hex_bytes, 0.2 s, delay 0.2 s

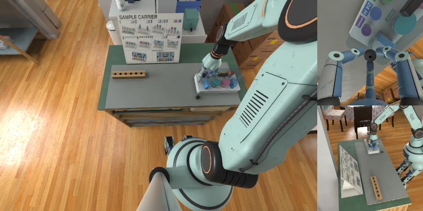R 283 544 419, 1 100 0, 11 -1 -99, 30, tips 0 -24 146, 20 11 146, -20 12 146. Base. Camera 1493, 0 93 36, 100 0 0

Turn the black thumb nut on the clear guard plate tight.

8008008007EE7FB2D9C3280080080080380980D800800800800800800
